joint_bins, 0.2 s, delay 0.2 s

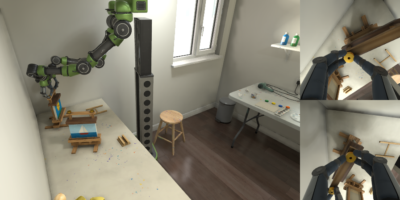R joints -14 24 82 10 -67 165, 663 -61 301, 1 1 -100, -89 -46 -1, 16, tips 0 -17 145, 12 16 146, -12 16 147. L joints -7 43 50 37 -110 69, 667 86 301, 1 0 -100, -59 -81 0, 15, tips 0 16 145, 12 -16 146, -12 -16 146. Torso joints 810. Base. Camera 284 1533 955, -26 -84 -47, -96 28 1

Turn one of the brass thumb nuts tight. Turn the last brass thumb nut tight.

136 137 115 176 100 46 44 128 124 128 128 132 128 128 131 128 129 108 163 133 166 200 42 128 132 128 128 125 127 128 126 127 128 128 128 128
